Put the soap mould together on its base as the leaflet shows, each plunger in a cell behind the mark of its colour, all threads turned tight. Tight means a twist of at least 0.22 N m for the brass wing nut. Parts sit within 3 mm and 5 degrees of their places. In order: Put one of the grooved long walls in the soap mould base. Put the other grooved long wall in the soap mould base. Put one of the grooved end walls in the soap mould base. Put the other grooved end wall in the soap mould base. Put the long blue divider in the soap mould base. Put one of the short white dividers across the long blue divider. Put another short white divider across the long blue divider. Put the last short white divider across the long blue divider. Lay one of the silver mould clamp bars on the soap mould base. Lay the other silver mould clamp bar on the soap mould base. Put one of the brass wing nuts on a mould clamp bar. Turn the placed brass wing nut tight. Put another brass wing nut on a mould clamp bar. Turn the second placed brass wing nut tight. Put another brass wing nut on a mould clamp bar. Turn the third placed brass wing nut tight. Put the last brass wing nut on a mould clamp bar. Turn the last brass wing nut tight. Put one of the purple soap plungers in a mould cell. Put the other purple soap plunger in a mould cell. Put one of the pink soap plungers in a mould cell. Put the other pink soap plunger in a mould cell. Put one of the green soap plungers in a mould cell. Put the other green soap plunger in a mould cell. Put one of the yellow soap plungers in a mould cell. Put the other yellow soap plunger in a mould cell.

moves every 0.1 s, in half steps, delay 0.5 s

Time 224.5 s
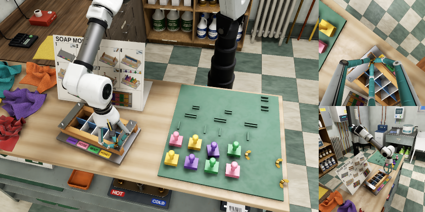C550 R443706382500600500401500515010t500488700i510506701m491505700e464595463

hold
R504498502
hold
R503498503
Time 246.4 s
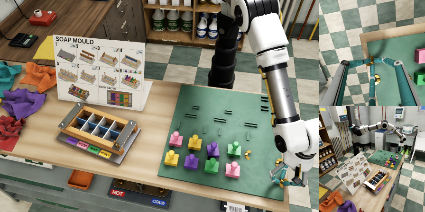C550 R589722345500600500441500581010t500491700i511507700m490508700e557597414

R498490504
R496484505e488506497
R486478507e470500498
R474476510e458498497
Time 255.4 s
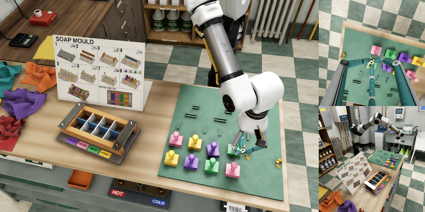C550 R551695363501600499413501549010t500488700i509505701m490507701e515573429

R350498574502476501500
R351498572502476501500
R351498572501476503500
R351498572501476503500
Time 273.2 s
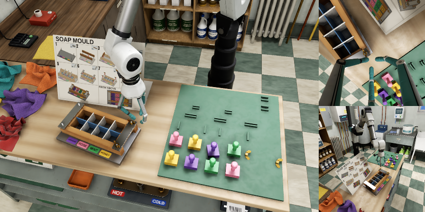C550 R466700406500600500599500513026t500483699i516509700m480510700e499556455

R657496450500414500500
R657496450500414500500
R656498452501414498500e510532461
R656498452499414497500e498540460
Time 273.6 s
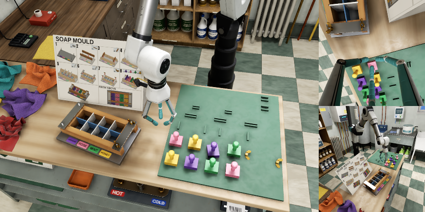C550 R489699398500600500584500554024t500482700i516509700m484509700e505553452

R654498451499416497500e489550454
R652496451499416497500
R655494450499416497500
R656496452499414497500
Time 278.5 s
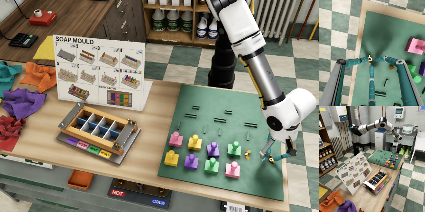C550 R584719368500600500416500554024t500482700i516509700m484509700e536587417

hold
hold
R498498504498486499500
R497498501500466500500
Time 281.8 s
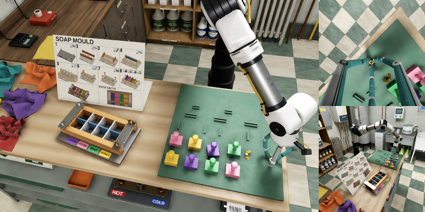C550 R586723366500600500400500500010t500488700i509505700m490506701e534593415

R500404504
R500408504
R501424503
R501444503
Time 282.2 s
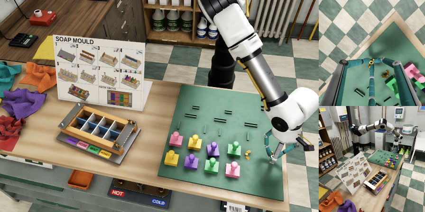C550 R586715366500600499400500500010t500488700i509505700m490506701e533590417

R501466503
hold
R498490504
hold
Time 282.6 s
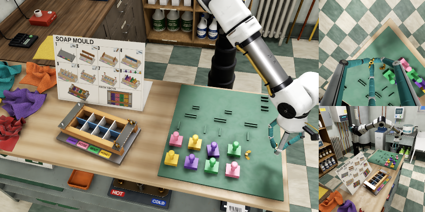C550 R586701366500600499400500500010t500488700i509505700m490506701e529583420

hold
hold
B499500500
B492495500
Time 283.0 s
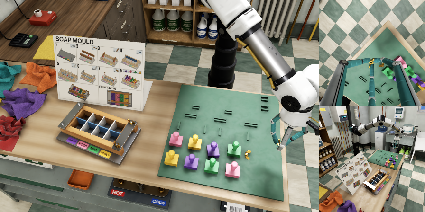C550 R586696366500600499400500500010t500488700i509505700m490506701e528580422

B479486500
B467478500
B461474500
B461474499
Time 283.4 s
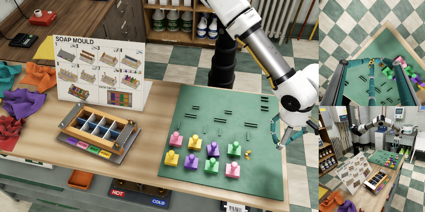C550 R586696366500600500400500500010t500488700i509505700m490506701e528580422

B468479499
B481488500
hold
hold
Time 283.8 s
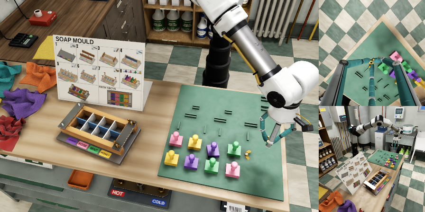C550 R574695370500600499400500500010t500488700i509505700m490506701e518580424

hold
hold
hold
hold
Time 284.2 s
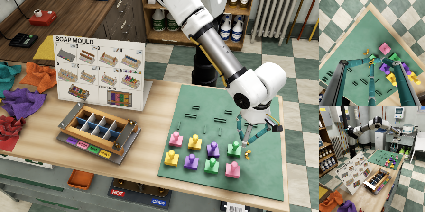C550 R559696371501600500400501500010t500488700i509505700m490506701e503580427

hold
hold
hold
hold
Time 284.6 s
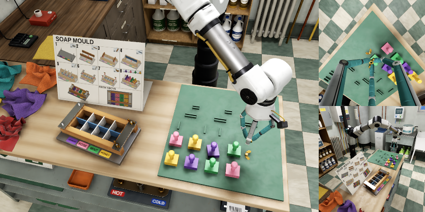C550 R562695373500600499400500500010t500488700i509505700m490506701e504579428

R491496507
R476496509500502500500
R451496513500504500500
R426494520500506500500
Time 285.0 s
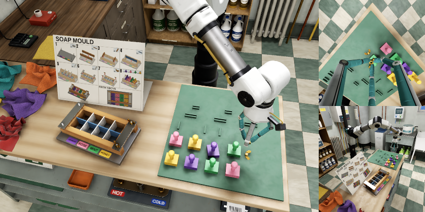C550 R561696372500600500400500500010t500488700i509505700m490506701e503580427

R395494526500510500500
R371494531500512500500
R354496535500512500500
R346498538502512501500
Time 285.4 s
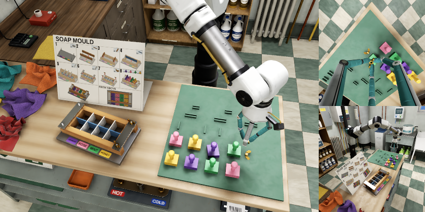C550 R559696372500600500400500501010t500488700i509505700m490506701e502580428

R344498539501512503500e385512563
R344500539501512503500e401502568
R344498539501512503500e414492572
R343498541502514501500e427486573
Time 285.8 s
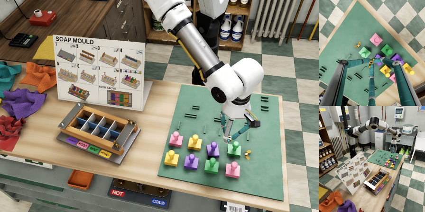C550 R542695376500600499400501506010t500488700i509505700m490506701e489579432

R343498541502514501500
R341498540501514503500
R342498538501514503500
R340498537501514503500
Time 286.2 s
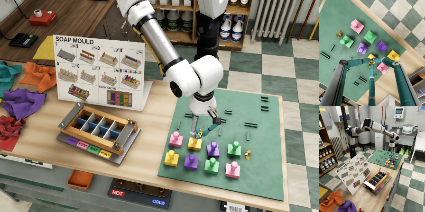C550 R517695381501600499401501512010t500488700i509505700m490506701e469580443

R340498537500514500500
R340496537499512502500
R340496537499512502500
R342496538501512503500
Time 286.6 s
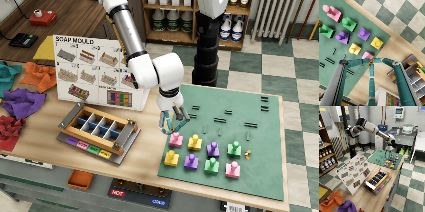C550 R492695387501600499402501520010t500488700i509505700m490506701e458576456

R342498538502514501500
R342498538502514501500
R342498538499514502500
R342498538499514502500
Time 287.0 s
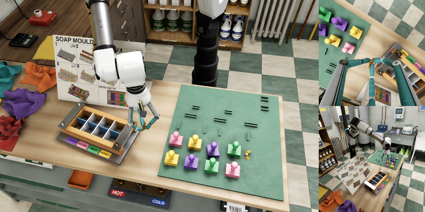C550 R467695392500600499404501527010t500488700i509505700m490506701e451574467

R342496538499514502500
R340496537499512502500
R342498536499512502500
R345500535499512502500
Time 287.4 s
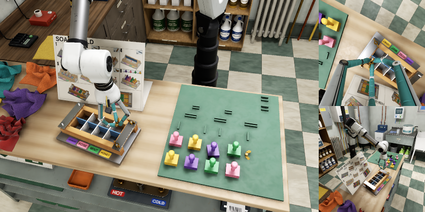C550 R441695398500600500406500534010t500488700i509505700m490506701e445575476

R357504534501512503500
R372510529501512503500
R398516523
R425522517499506502500
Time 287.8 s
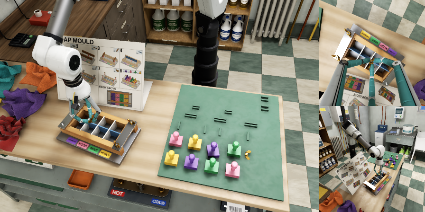C550 R416695403500600500409500541010t500488700i509505700m490506701e440580481

R455524513499504502500
R479522508
R493518506
R501512503
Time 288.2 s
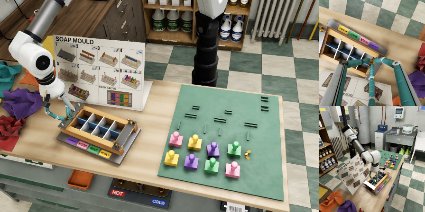C550 R393696408500600500412500547010t500488700i509505700m490506701e436588482

hold
R504504502
hold
hold
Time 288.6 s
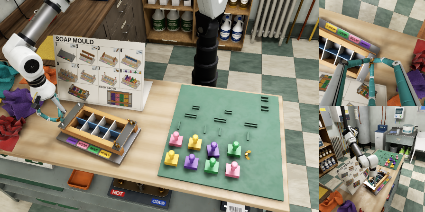C550 R385701410500600500413500549010t500488700i509505700m490506701e434594481

hold
hold
R504498502
R502500501
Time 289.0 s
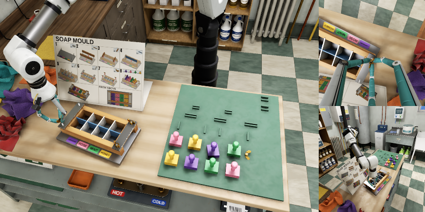C550 R384702410500600500413500549010t500488700i509505700m490506701e434595481

R503504499
R503508499
R503510499
R502510501
R504510502
R504510502
R504512502
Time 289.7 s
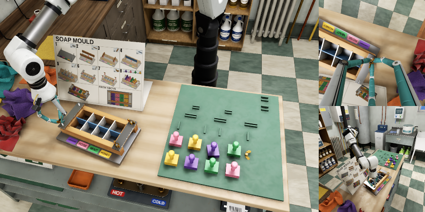C550 R384703410500600500413500549010t500488700i509505700m490506701e434596480

R504514502
R504494502
R504486502
hold
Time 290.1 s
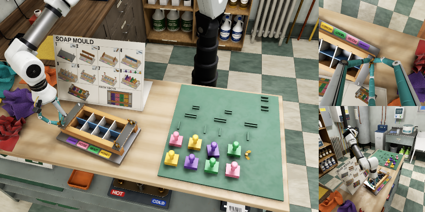C550 R384705410500600500413500549010t500488700i509505700m490506701e434597480

hold
hold
hold
R502498501
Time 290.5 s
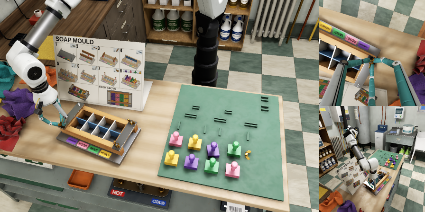C550 R384707410500600500413500549010t500488700i508504700m490506701e434598479

hold
R504500500
hold
R506498502
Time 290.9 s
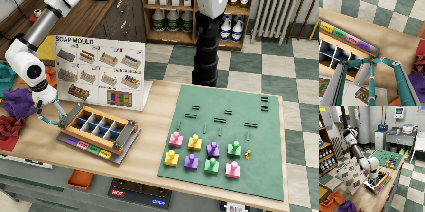C550 R384705410500600500413500549010t500488700i508504700m490506701e434597479

R505498504
R502498505
R500498504
R499498502
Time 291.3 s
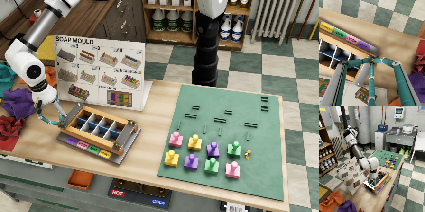C550 R384705410500600500413500549010t500488700i508504700m489506701e434598479

hold
R503498499
R503498499500500500500
R504498500
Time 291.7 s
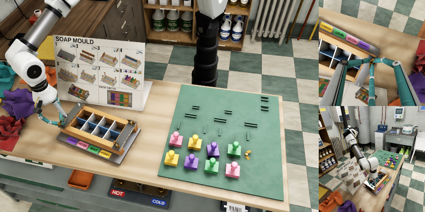C550 R384705410500600500413500549010t500488700i508505700m490506701e434598480

R504498502
hold
hold
hold
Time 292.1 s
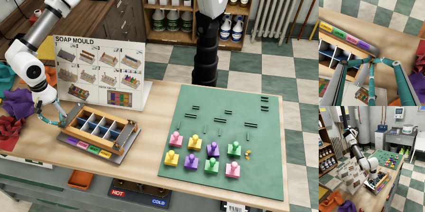C550 R384705410500600500413500549010t500488700i508504700m489505701e434598479

R504500502
R504504502
R504508502
R504512502
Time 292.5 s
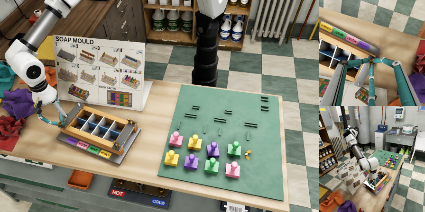C550 R384706410500600500413500549010t500488700i508504700m489506701e434598479

R504512502
R504510502
hold
R504496502
hold
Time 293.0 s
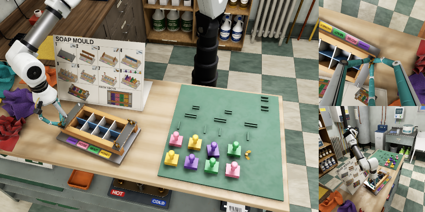C550 R384707410500600500413500549010t500488700i508504700m489506701e434598479

hold
hold
hold
hold
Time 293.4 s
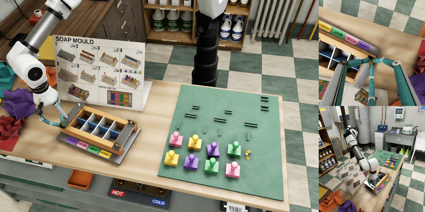C550 R384708410500600500413500549009t500488700i508504700m489505701e434599479

Rt500501500i499500500m507494497
Rt500501500i499500500m501499500
Rt500500499i501500500m499500500
R502498501t500499500i501500500m499501500
Ri502501500m498501500
Rt500498500i503501500m498501500
Rt500494499i508505499m494504499
Rt500489500i511507500m491506499
Rt500488500i512507500m490506499
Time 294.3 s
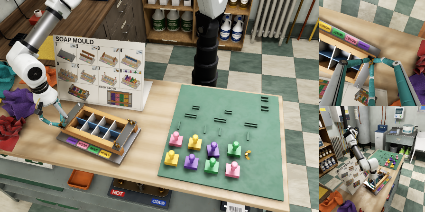C550 R384707410500600500413500549013t500486700i509505700m488506701e434599479

Rt500494500
Rm498502500
hold
R506496502
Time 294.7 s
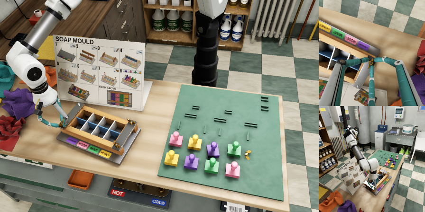C550 R384707409500600500413500549025t500480699i515508700m483509700e434599479

R507494503
R509492504
R507488505
R497488503
R477490492
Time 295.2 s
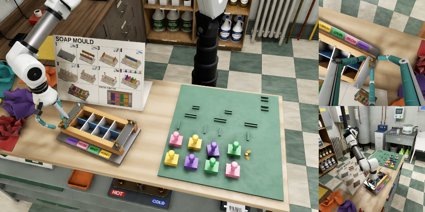C550 R384707409500600500413500549044t500472700i525514700m475515700e434599479

R461494490
R450498500
R450498520500500500500
R464496543
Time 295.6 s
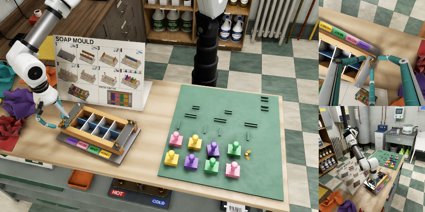C550 R384707410500600500413500549044t500472700i525514700m476515700e434598479

R482496557
R511496559t500504499
R536496548
R553496523t500504499
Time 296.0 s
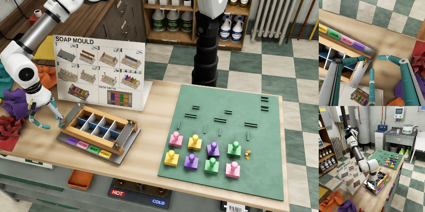C550 R378706409500600500413500549045t500471700i525514700m476515700e434603477

R557498499t500503500
R547498468t500499500
R525500452t500496501
R497500446t500493501
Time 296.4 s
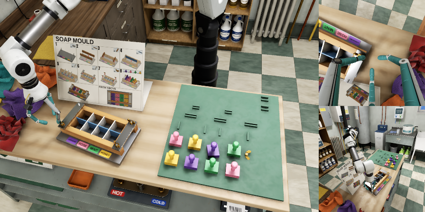C550 R375706415500600499413500549045t500470700i525514700m476515700e432602480

R473498456t500492502
R456498476t500492502
R454502500t500493502
R463504530t500499500
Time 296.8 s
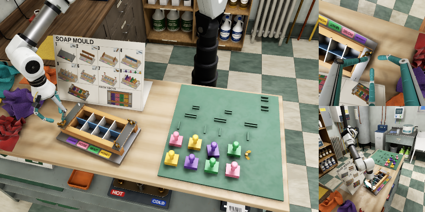C550 R381706416500600500413500549039t500479698i525514700m476515700e433596484

R483498549t500503499
R510496557t500505499
R536494548t500507499
R555494528t500507499
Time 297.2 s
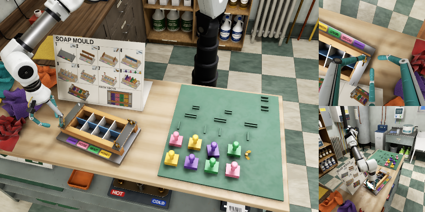C550 R378706410501600500413501549047t500467701i525514700m476515700e434603477

R561496505t500506499
R551496474
R529498454t500497500
R502500446t500494501
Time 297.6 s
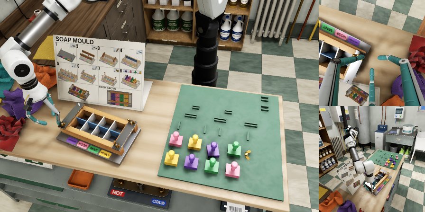C550 R374707415500600499413500549047t500467700i525514700m476515700e433603480

R477500453t500492501
R457500473t500492502
R454500495t500493502
R461502524
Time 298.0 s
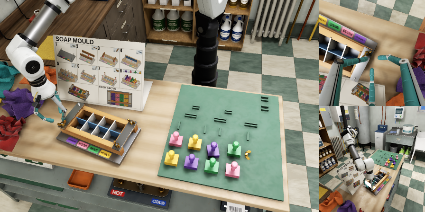C550 R381706416499600500413500549039t500479698i525514700m476515700e433596484

R479498548t500503500
R507496560t500505499
R532494551t500507499
R554494532t500507499
